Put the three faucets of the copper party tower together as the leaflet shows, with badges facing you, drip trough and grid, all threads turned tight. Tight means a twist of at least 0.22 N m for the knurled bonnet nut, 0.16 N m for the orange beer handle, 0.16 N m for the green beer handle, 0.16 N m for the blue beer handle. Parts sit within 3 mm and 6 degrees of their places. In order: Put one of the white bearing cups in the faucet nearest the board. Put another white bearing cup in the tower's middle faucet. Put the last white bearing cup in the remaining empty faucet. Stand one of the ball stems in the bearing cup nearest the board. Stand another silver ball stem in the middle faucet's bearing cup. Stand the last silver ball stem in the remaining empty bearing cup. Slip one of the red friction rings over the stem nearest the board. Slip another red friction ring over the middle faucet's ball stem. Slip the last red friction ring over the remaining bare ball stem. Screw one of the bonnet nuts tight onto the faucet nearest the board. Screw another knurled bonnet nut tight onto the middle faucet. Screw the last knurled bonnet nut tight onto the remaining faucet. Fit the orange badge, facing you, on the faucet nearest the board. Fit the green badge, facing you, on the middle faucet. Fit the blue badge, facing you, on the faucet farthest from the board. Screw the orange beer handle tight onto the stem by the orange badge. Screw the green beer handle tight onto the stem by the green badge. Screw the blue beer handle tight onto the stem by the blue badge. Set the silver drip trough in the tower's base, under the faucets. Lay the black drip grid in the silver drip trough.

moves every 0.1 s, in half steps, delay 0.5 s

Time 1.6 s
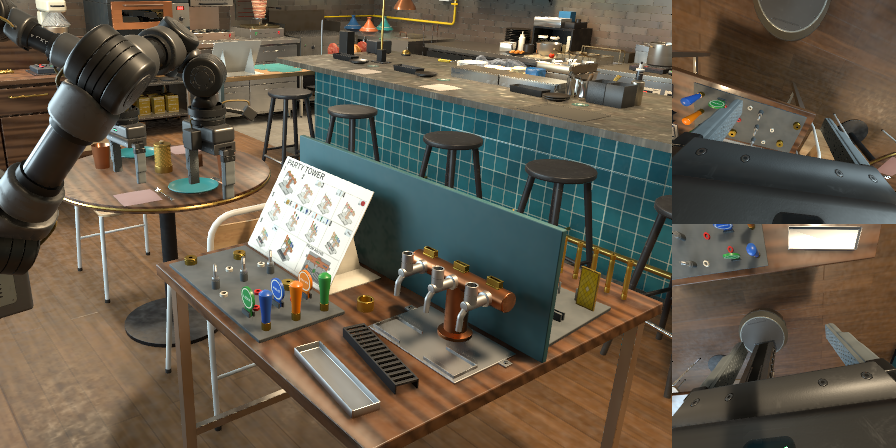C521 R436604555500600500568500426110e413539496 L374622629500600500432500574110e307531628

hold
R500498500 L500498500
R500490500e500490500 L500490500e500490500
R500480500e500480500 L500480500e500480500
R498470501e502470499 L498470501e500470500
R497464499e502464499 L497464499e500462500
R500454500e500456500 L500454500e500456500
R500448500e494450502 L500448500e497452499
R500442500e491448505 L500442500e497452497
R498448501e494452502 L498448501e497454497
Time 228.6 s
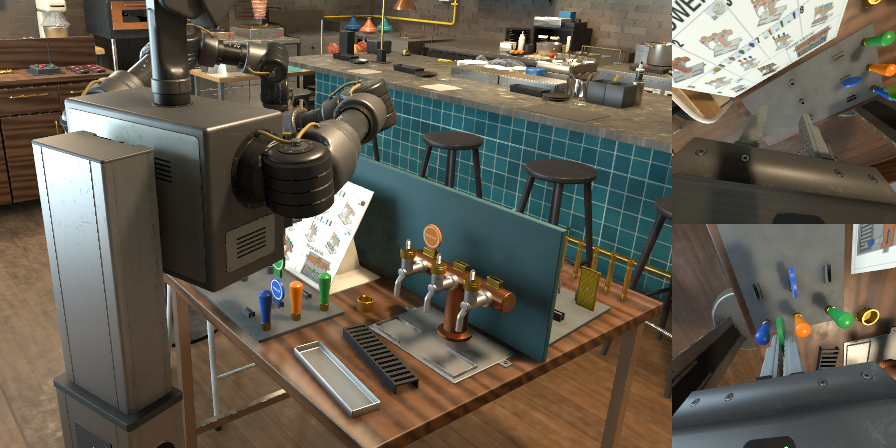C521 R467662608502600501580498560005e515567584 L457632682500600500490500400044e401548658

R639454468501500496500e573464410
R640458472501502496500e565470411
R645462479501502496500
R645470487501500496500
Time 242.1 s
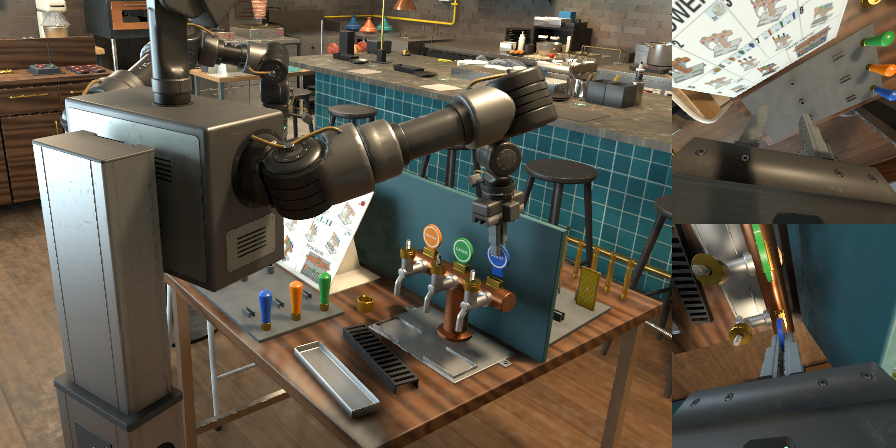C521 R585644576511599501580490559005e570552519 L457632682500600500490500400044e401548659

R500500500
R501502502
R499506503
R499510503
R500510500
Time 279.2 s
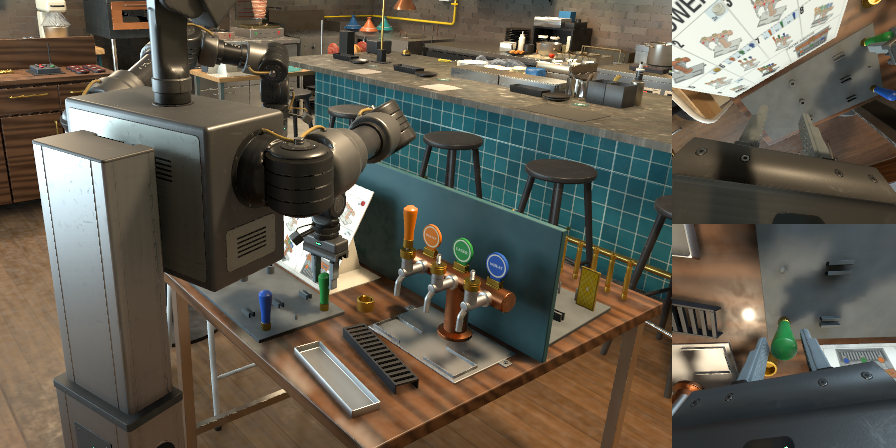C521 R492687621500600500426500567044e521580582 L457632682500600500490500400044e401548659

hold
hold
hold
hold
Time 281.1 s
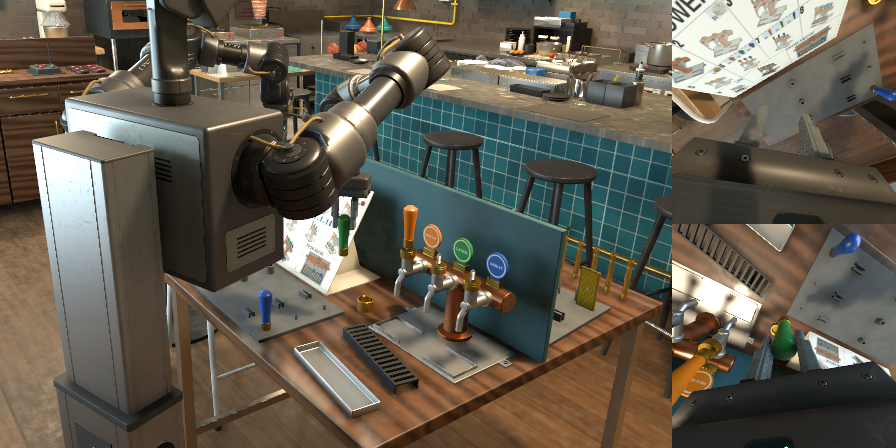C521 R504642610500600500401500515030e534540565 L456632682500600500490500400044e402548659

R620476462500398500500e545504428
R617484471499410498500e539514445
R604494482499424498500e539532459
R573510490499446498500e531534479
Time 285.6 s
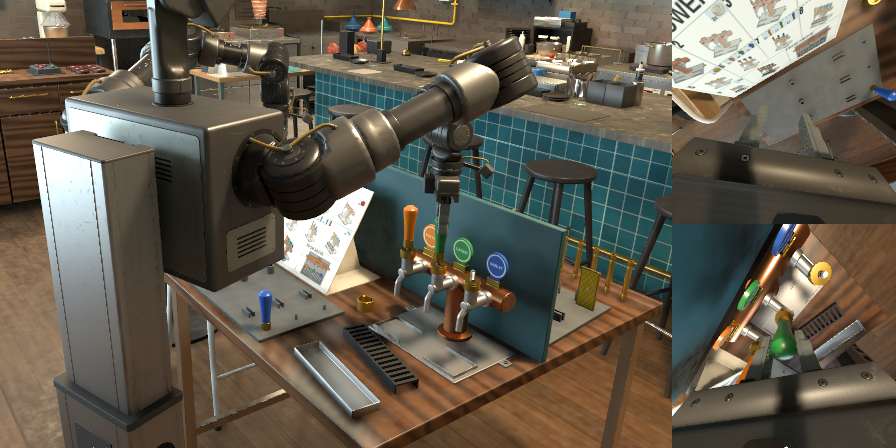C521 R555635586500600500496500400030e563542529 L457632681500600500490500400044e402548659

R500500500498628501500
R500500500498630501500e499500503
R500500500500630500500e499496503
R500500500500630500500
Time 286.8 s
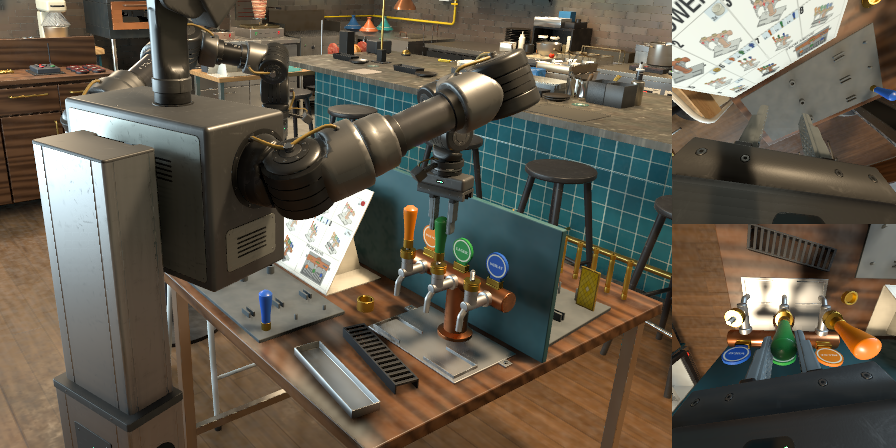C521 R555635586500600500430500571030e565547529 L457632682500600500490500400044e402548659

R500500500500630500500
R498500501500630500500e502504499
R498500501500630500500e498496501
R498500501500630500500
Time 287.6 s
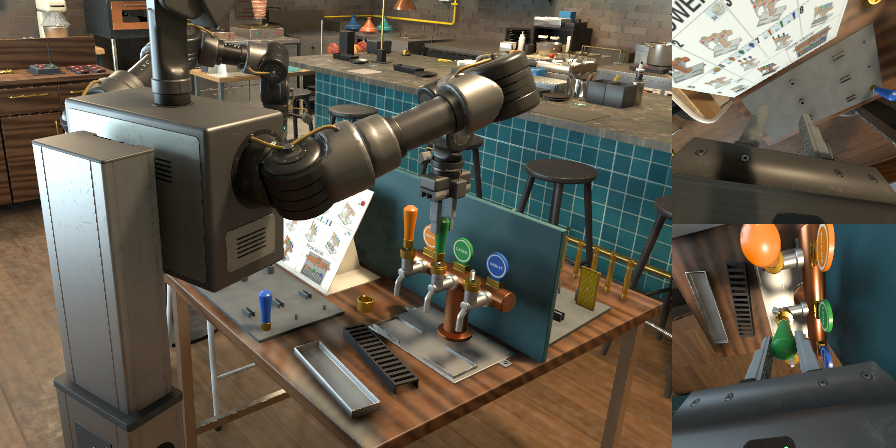C521 R555635586500600500584500554030e566548529 L457632682500600500490500400044e402548659

R499498498500492500500
R500498500500450500500
R500500500500404500500
R500500500500378500500e492482503
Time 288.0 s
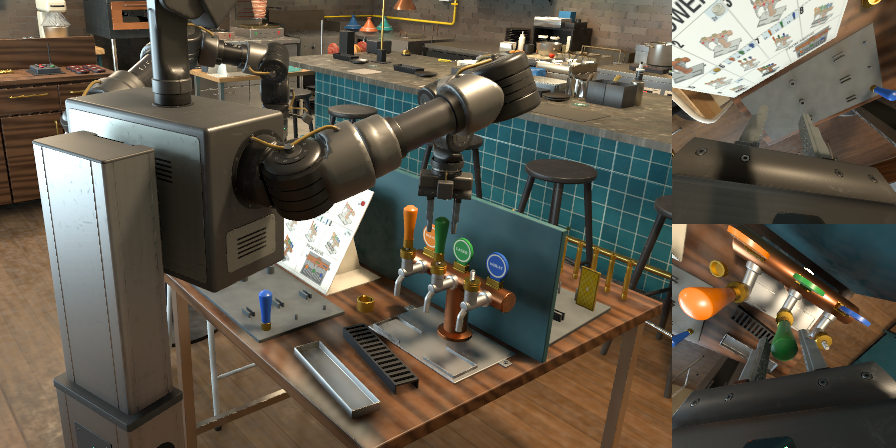C521 R555636586500600500598500479040e566548529 L457632682500600500490500400044e401548658

R500500500500370500500
R500498500500370500500
R500500500500372500500e491482503
R502500499500370500500
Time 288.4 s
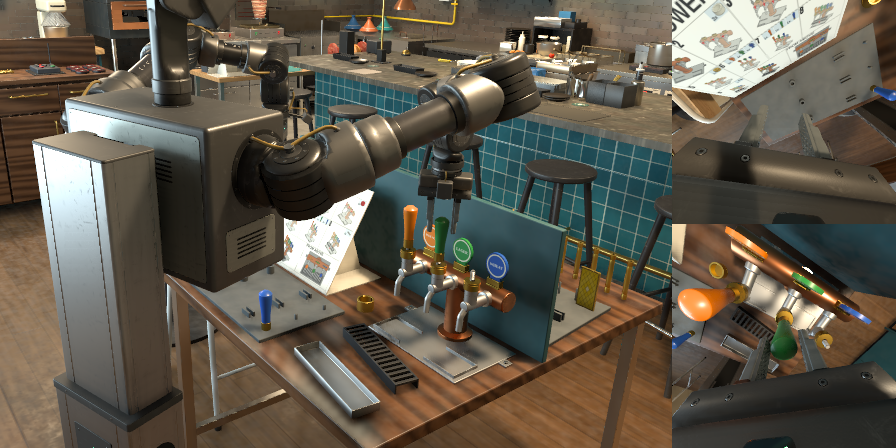C521 R555636586500600500599500488039e566548528 L457632682500600500490500400044e401548658

R500500500500370500500e498494501
R500500500500372500500
R500500500500372500500
R500500500501370502500e501502497
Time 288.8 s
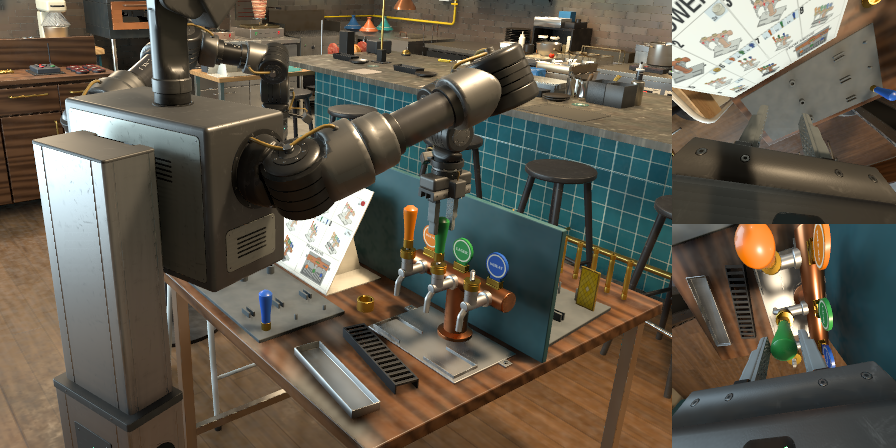C521 R555636586500600500581500559039e564545529 L457632682500600500490500400044e402548659

R500500500500370500500
R500500500500370500500
R498498501500372500500e502502499
R498498501501370502500
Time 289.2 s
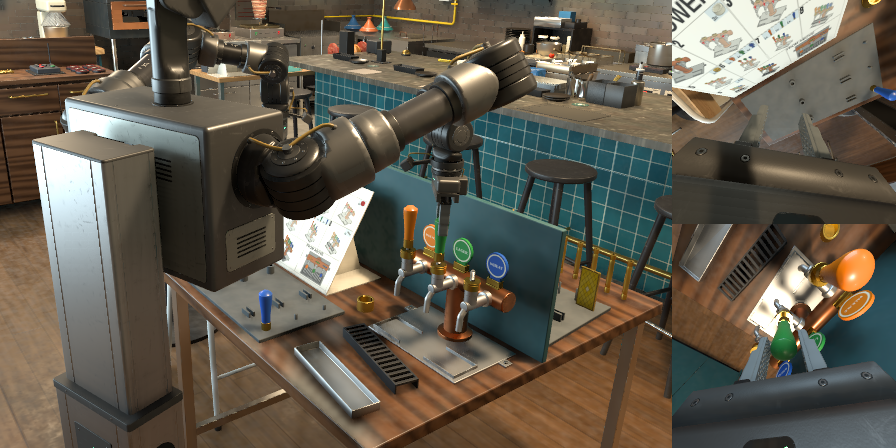C521 R555636586500600499494501600039e563543530 L457632682500600500490500400044e402548659

R500500500501370502500
R500500500500370500500e500500500
R500500500500370500500
R498500501500372500500
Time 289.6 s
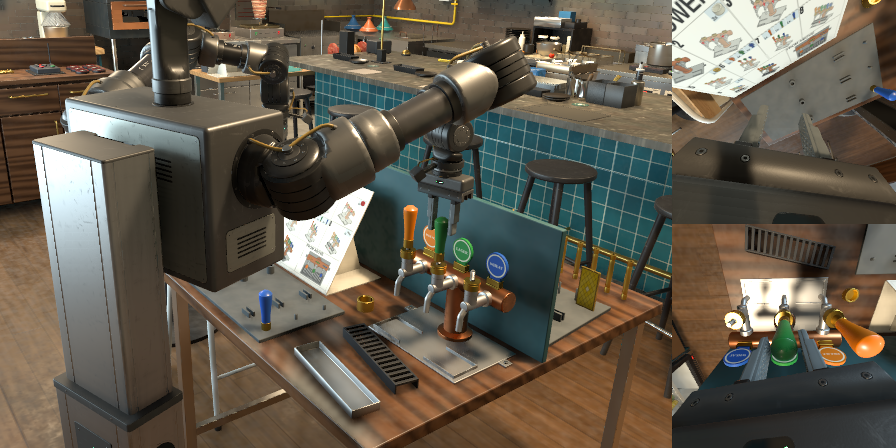C521 R555636586500600499418500558039e563542530 L457632682500600500490500400044e401548659

R498500501501370502500e501502497
R497500499500370500500
R499500498500378500479
R501500497500420500500
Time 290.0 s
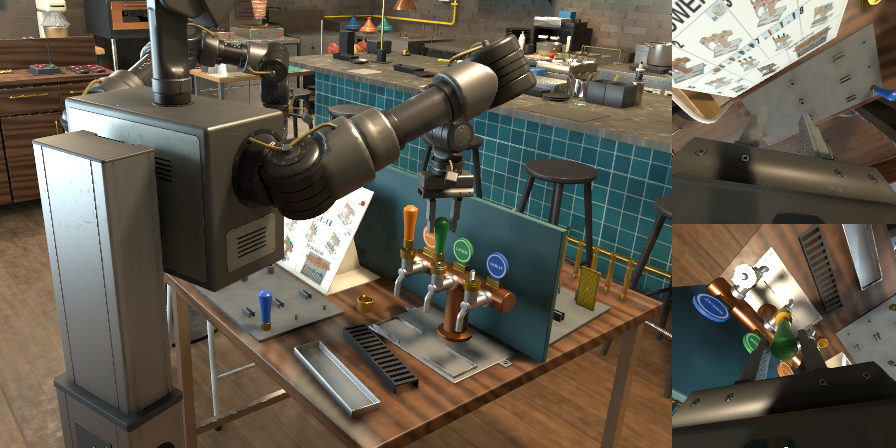C521 R555636586500600500404500472039e563542530 L457632682500600500490500400044e402548659

R500498500501468502500
hold
R500498500500508500500
R500498500500550500500
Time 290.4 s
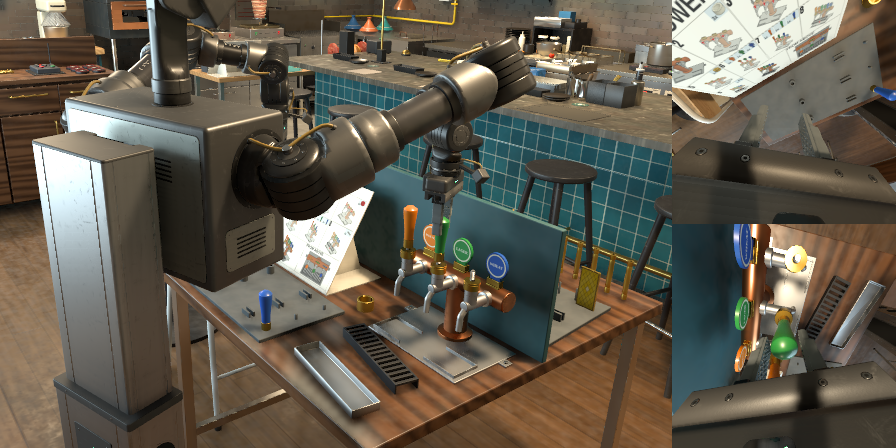C521 R555636586500600500461500408039e563543530 L456632682500600500490500400044e401548659

R501498502500596500500
R501498502500624500500
R500498500500628500500e508514497
R500498500500628500500
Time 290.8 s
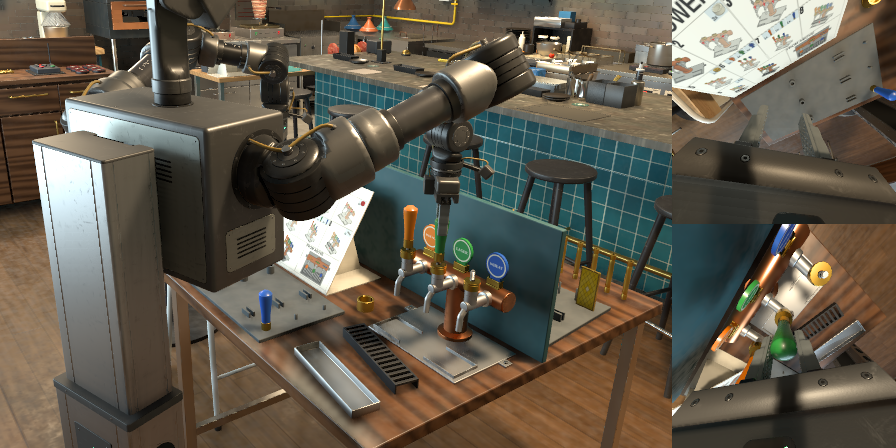C521 R555636586500600500496500400030e562541530 L457632682500600500490500400044e401548658

R500498500500630500500
R500498500500630500500
R500498500500630500500e504508499
R500498500500630500500e496492501
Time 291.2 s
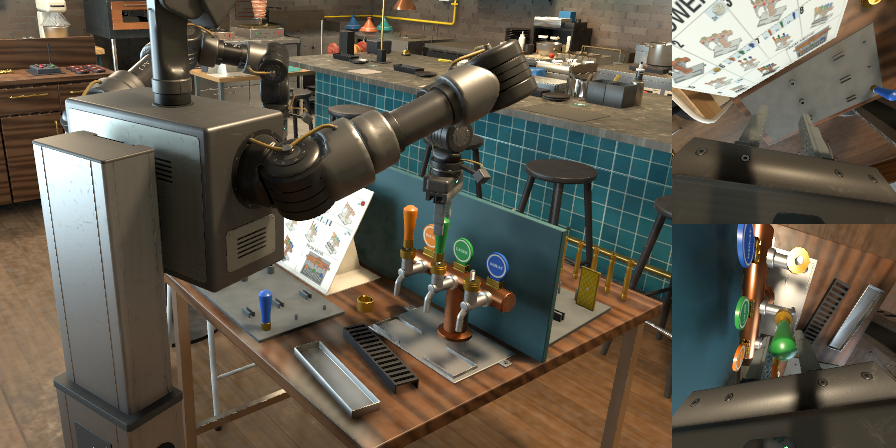C521 R555636586500600500445500416030e564544529 L457632682500600500490500400044e401548658

R500498500500630500500
R500498500500628500500e502504499
R499498498500630500500e498496501
R499498498500630500500
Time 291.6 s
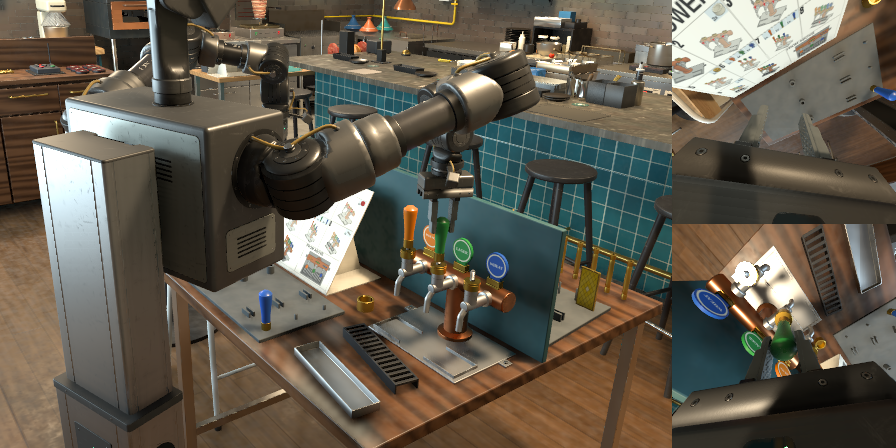C521 R555636586500600500401500490030e566548529 L457632682500600500490500400044e401548659

R499498498500628500500e501504502
R499498498498630501500e497494503
R499498498500630500500
R497498499500630500500e501504502
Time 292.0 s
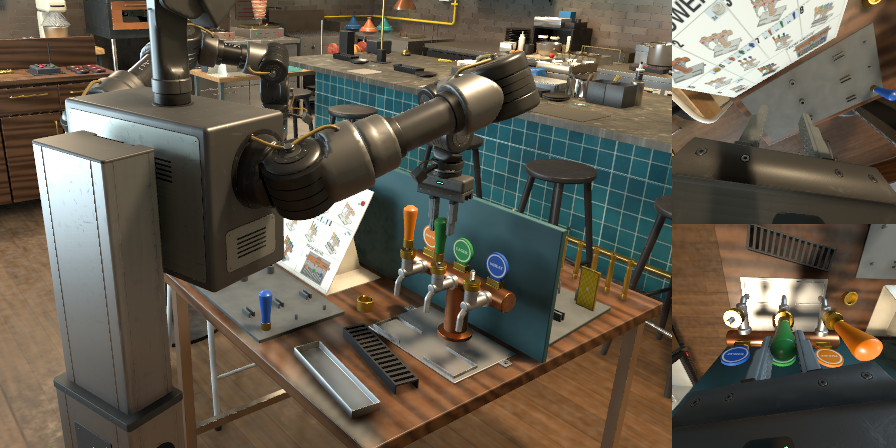C521 R555636586500600500429500571030e566548529 L457632682500600500490500400044e401548659

R498498501498628501500e497496503
R498498501500628500500e496492501
R498498501500630500500
R498498501500630500500e500500500
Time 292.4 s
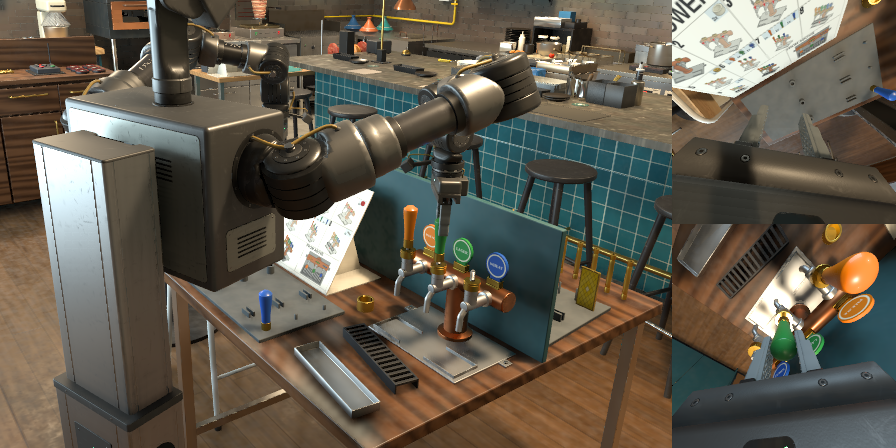C521 R555636586500600500511500599030e566547529 L457632682500600500490500400044e402548659

R498498501500622500510e496492501
R498498501500580500509
R498498501500534500500
hold
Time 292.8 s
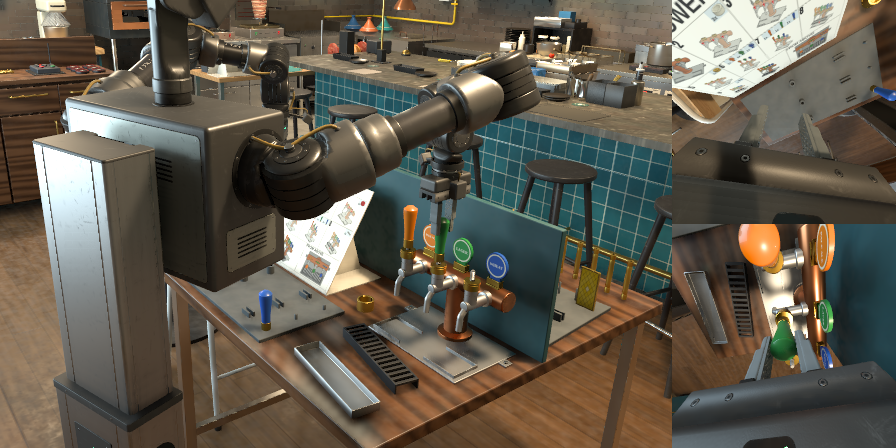C521 R555636586500600500584500554030e565547529 L457632681500600500490500400044e402548659

hold
hold
R499500498500450500500
R500500500500402500500
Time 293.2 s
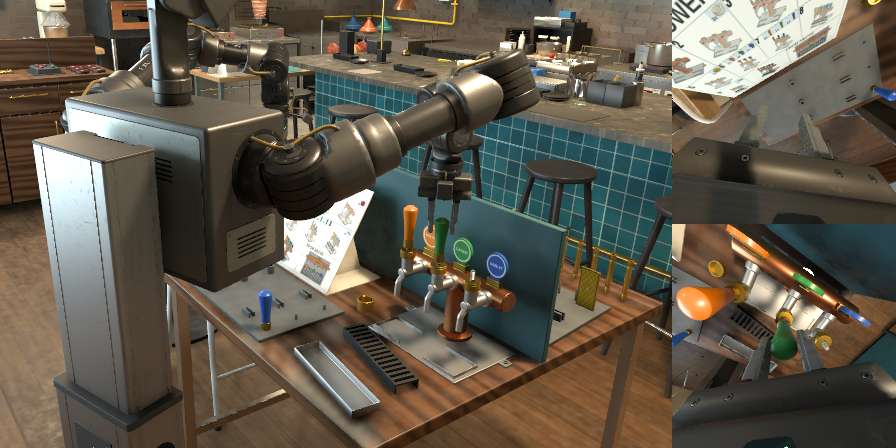C521 R555636586500600500598500479040e565547529 L457632682500600500490500400044e402548659

R500500500500372500500e492480501
R500500500500370500500
R502498499500370500500
R502498499500370500500
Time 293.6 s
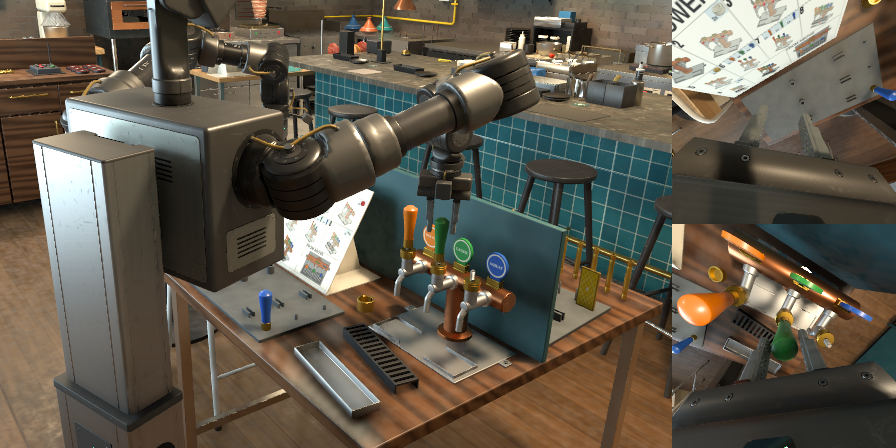C521 R555636586500600500597500476039e565547529 L457632682500600500490500400044e401548659

R502500499500370500500e498496501
R500500500500370500500
R500500500500372500500
R500498500500370500500e500500500
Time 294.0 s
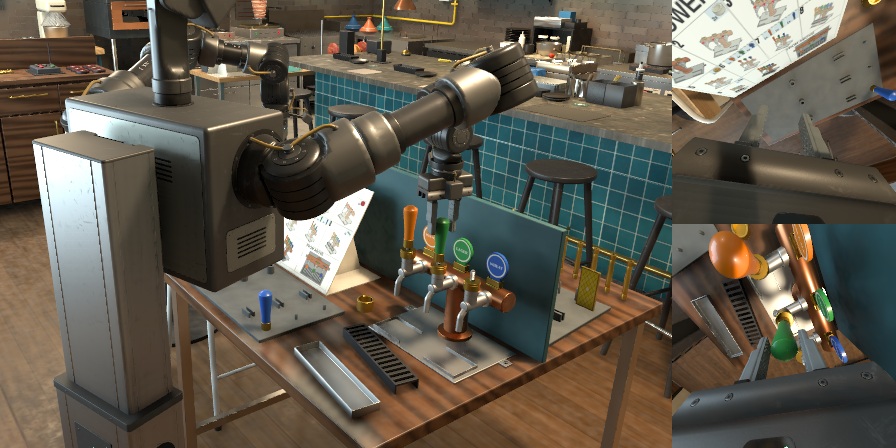C521 R555636586500600500587500550039e564544529 L457632682500600500490500400044e402548659

R498500501500370500500
R498500501500372500500e503506501
R500500500500370500500
R500500500500370500500
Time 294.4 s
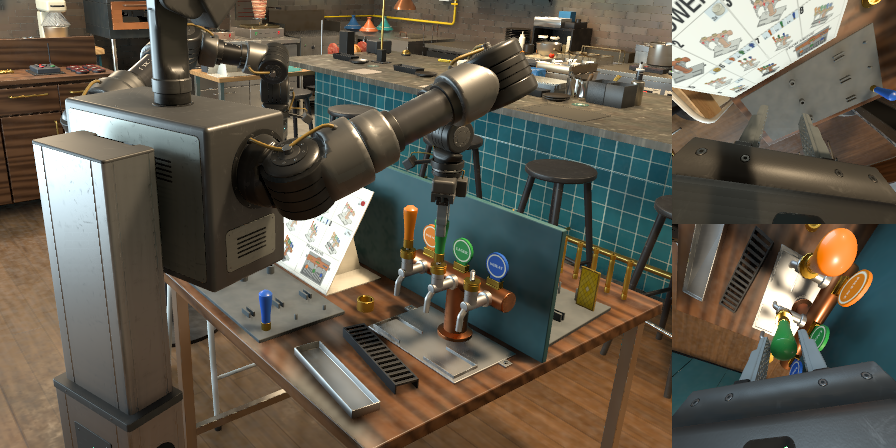C521 R555636586500600500516500599039e563543529 L457632682500600500490500400044e402548659

R500500500500370500500e500502500
R498500501500372500500
R498500501501370502500
R500498500500370500500e502502499
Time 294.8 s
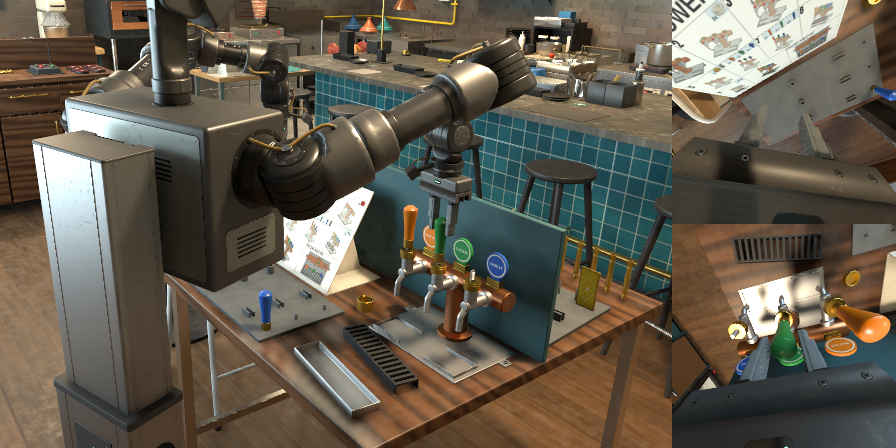C521 R555636586500600500433500574039e563543530 L457632682500600500490500400044e401548659

R500498500500370500500
R500500500500370500500
R497500499500372500500e502502499
R497500499500380500479
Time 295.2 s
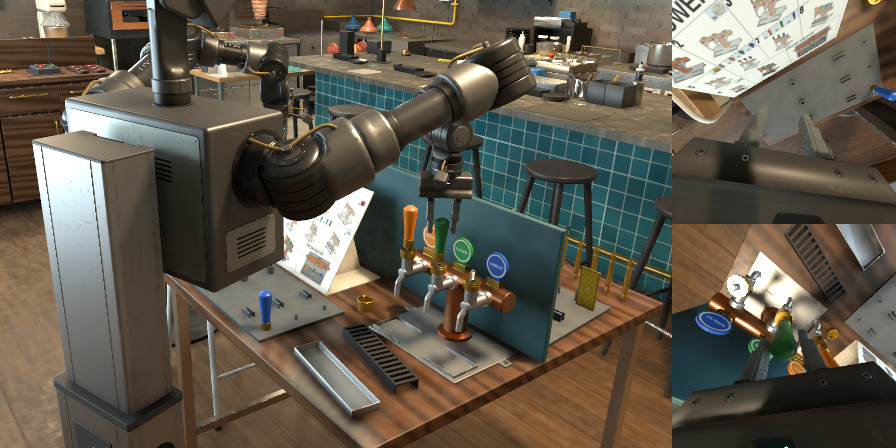C521 R555636586500600500400500494039e563543530 L457632682500600500490500400044e401548659

R500500500501420502500
hold
R500500500500494500500
R501500502500508500500
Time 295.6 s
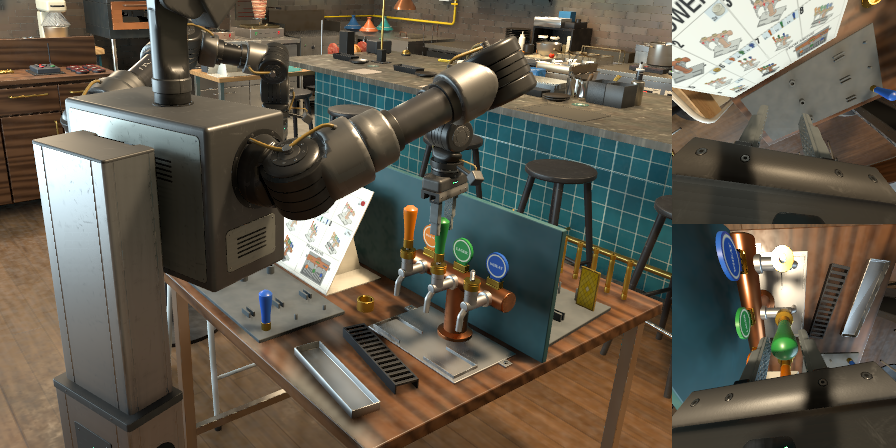C521 R555636586500600500442500419039e563542530 L457632682500600500490500400044e401548659

R501500502500550500500
R501500502500596500500
R503500501500624500500
R502500499500628500500
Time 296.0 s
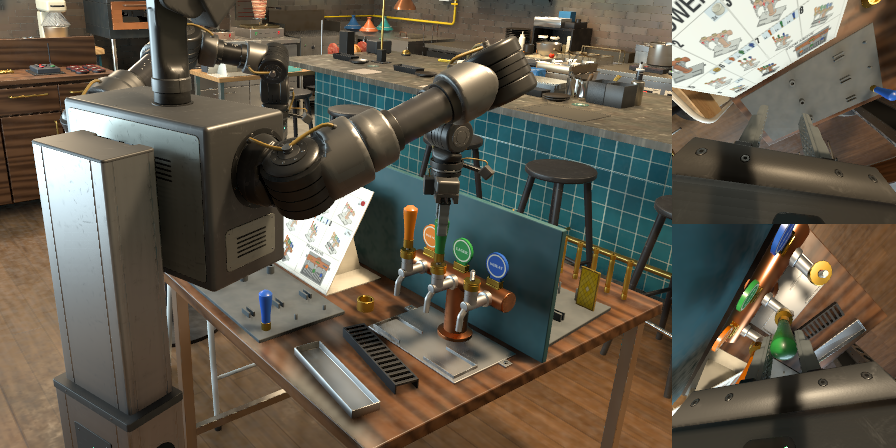C521 R555636586500600500496500400030e563542530 L456632681500600500490500400044e402548659

R502500499500630500500
R502500499500630500500e504514501
R502500499500630500500e498498501
R500500500500628500500e496494501
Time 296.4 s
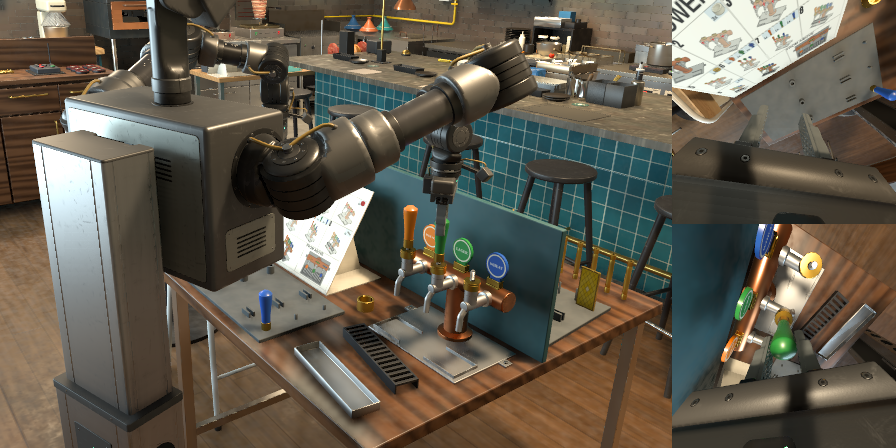C521 R555636586500600500465500406030e564544529 L457632682500600500490500400044e402548659

R500500500500630500500
R499500498500630500500e500500500
R499500498500630500500e498496501
R499500498500630500500
